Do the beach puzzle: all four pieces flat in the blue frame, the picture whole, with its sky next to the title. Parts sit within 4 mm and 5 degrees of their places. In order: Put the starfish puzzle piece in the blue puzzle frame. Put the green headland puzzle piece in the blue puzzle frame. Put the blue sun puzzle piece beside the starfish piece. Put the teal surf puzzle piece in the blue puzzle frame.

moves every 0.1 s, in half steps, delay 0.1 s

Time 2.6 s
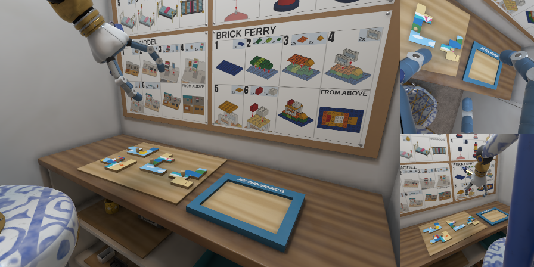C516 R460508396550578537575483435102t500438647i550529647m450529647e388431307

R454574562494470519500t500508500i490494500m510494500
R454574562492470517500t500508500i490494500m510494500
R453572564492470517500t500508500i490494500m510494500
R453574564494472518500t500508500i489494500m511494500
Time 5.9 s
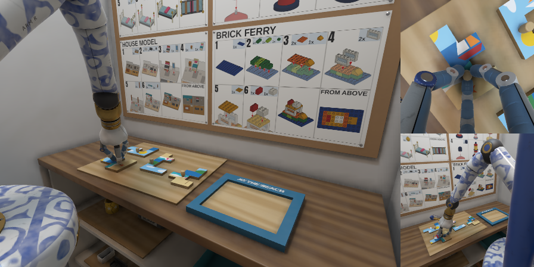C516 R423576441491593536600510499012t500486647i512507648m487508647e435456367

R500498500t500513494i486492491m515491491
R500486500
R500472500
R500458498
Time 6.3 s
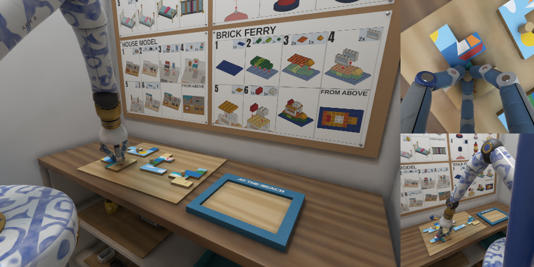C516 R423576441491593536600510499009t500488646i510506646m489507646e435455366

R500452500
R502458500
R500468500
R500482500
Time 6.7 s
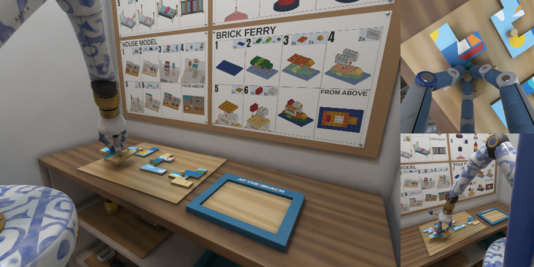C516 R423568441491593536600510499009t500488646i510506646m489507646e435451361

hold
hold
hold
R513490491498506500500
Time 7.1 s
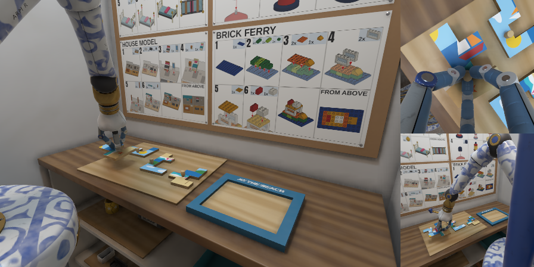C516 R423564441491593536599510499009t500488646i510506646m489507646e435450360

R528480481498514500500
R545474468496522500500
R556474461494530501500i487491491m514490491
R565480456492534503500
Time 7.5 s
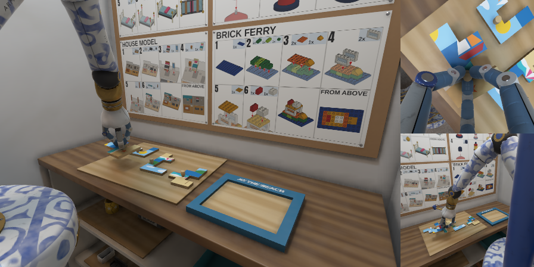C516 R429560437495593535599510487009t500488646i510506646m489507646e434447356

R569488451492536503500e505482466
R573496449492538503500e507486471
R573500449492538503500e505490474
R573500449496536502500e500490476
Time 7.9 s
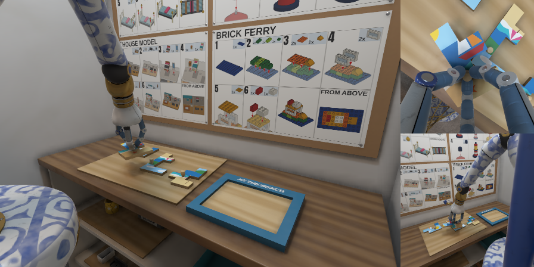C516 R444558426501595531591511461009t500488646i510506646m489507646e435443349

R571500449498536500500e500488476
R571498449498538500500
R571500449498538500500
R571500449498538500500i487490492m515489491
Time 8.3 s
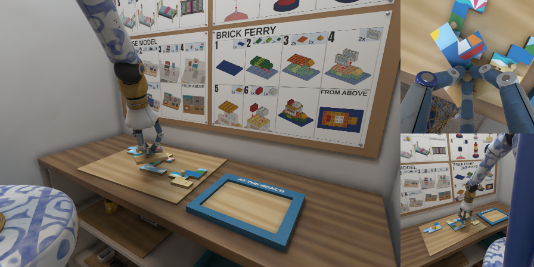C516 R459558415508596528578512438009t500488646i510506646m489507646e435441344

R573500449498538500500i488491492m514490491
R573500449500538500500i487490492m515489491
R573500449500538498500t500513493i486491491
R573500449498538498500t500512494i487491492m514490492
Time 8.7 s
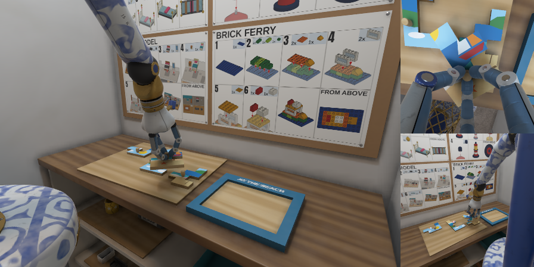C516 R474558404515596525558512420009t500488646i511506646m489506646e436440340

R573500449498538500500t500513493i486491491m514490490
R573500449498538500500t500515492i484489489m517488488
R573500449500538498500t500512494i487491492m514490491
R571500449500538498500t500513493i486491491
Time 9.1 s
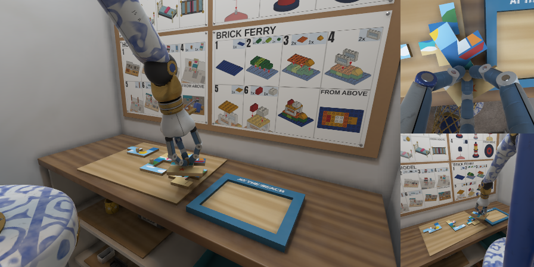C516 R490558393521596519534511407008t500488646i511506646m489506646e438440339

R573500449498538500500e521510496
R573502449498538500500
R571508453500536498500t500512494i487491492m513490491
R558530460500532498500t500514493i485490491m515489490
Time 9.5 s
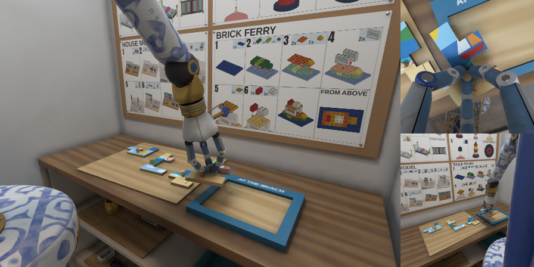C516 R505559382526596513507511401008t500488646i511506646m489506646e442442338

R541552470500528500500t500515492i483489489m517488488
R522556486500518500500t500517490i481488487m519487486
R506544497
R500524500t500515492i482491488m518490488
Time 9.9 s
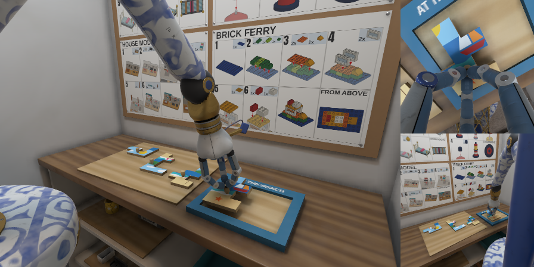C516 R513567377527596509491511401004t500490645i509504645m491505645e449448342

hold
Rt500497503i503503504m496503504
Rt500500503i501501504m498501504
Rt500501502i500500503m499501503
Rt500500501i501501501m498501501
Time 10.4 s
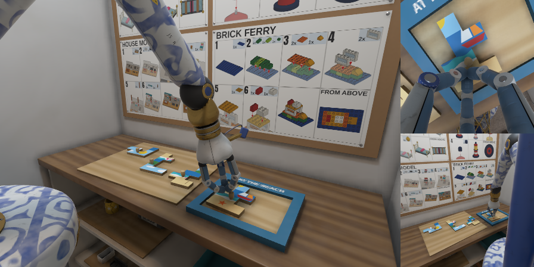C516 R513570377528596509491511401002t500491646i508504646m492504646e450449344

Rt500491500i507504500m494504500
Ri508504499m493504500
Rt500492499
hold
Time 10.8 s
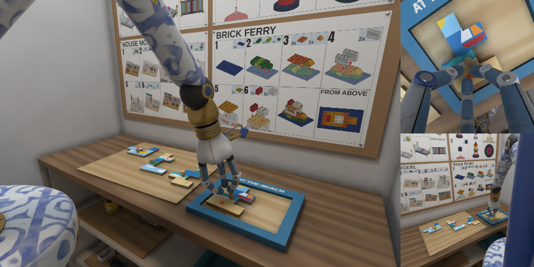C516 R513570377528596509491511401014t500484647i513507647m487508647e450449344

hold
Rt500499500i501501500
R500488500t500497500i502502500m497501500
R500472500
R500462500505500494500m498501500
